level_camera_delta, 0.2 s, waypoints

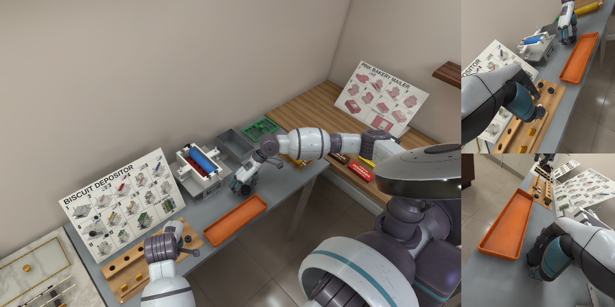R 113 1171 877, 0 100 1, -88 0 -47, 52, tips 21 18 153, 34 90 155, 9 91 154. L -150 1059 527, 0 100 0, 6 0 -100, 11, tips 21 -36 153, 23 -80 155, 9 -54 93. Base. Camera 2052, 3 73 68, 100 -4 0

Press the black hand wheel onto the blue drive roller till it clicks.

R500500500500500500481t504543489i498482495m499481493 L500500500500500500501t499500499i499500500m500500500 B500500500
